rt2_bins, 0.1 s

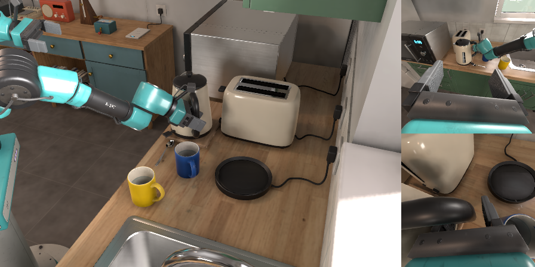R 833 -237 129, 81 -16 -56, -15 -99 6, 52. L 416 45 370, 88 -44 -16, -46 -86 -20, 94. Camera 552 -1151 787, 24 77 -60, 95 -31 -1

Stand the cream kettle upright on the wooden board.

0 121 129 133 128 128 128 114 128 128 128 128 128 128 0
